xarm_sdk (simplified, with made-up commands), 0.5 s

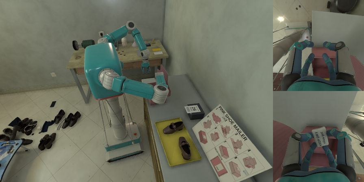R 433 -149 955, 8 4 -100, -67 74 -2, 39, tips 0 -26 123, 35 0 123, 0 26 122, -15 0 122. L 407 187 993, 0 -1 -100, 74 67 0, 37, tips 0 25 123, 26 0 123, 0 -25 123, -25 0 123. Base. Camera 53 -998 1842, 14 73 -67, 97 -25 -6
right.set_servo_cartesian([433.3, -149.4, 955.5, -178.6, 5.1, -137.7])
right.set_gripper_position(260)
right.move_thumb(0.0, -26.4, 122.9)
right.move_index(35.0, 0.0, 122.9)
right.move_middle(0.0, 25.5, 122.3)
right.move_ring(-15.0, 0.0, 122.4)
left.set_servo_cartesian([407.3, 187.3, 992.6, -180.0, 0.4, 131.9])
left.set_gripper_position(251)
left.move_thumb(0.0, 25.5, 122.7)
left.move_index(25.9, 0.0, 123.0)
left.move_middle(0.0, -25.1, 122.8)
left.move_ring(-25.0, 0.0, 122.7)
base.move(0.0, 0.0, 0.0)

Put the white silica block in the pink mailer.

right.set_servo_cartesian([454.7, -23.4, 954.1, -178.1, 6.5, -137.5])
right.set_gripper_position(159)
right.move_thumb(0.0, -22.6, 121.7)
right.move_index(26.9, 0.0, 121.4)
right.move_middle(0.0, 20.3, 120.5)
right.move_ring(-10.3, 0.0, 120.1)
left.set_servo_cartesian([407.1, 187.1, 992.5, -180.0, 0.4, 131.9])
left.move_thumb(0.0, 25.9, 122.6)
left.move_index(25.9, 0.0, 122.6)
left.move_middle(0.0, -24.7, 122.2)
left.move_ring(-24.6, 0.0, 122.3)
base.move(0.1, 0.0, 0.0)
